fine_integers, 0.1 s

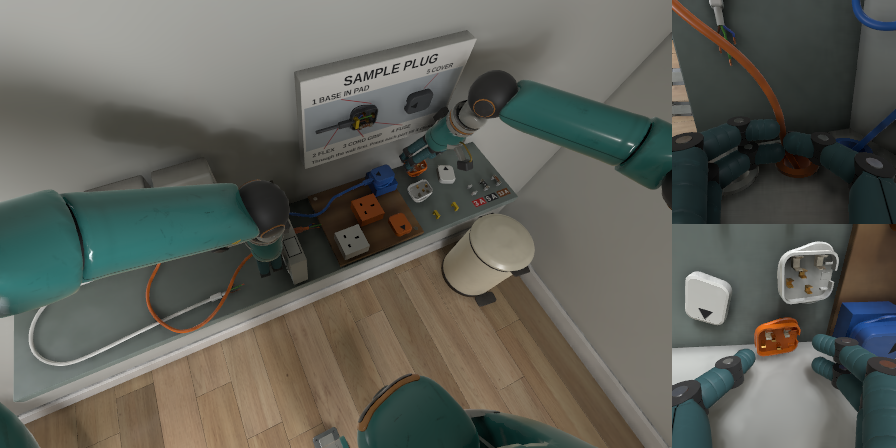R 589 -285 65, 29 10 -95, -12 99 6, 51, tips 0 -35 145, 12 33 147, -12 33 147. L 497 104 46, 24 6 -97, 97 -4 24, 0, tips 0 8 130, 12 -11 129, -12 -6 132. Base. Camera 212 94 633, 43 -21 -88, -35 -93 5
58886,-28473,6463,-1556,28336,1182,5073,0,-3485,14543,1151,3294,14659,-1152,3300,14656,49713,10366,4622,21501,20895,3241,0,0,820,13000,1151,-1129,12947,-1152,-626,13168,0,0,0

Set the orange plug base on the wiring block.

58893,-28847,6410,-1372,28615,-1014,5565,0,-3728,14530,1152,3565,14641,-1152,3567,14638,49718,10352,4613,21507,20888,3237,0,0,261,12661,1151,-910,12846,-1152,-5,12838,1,0,0
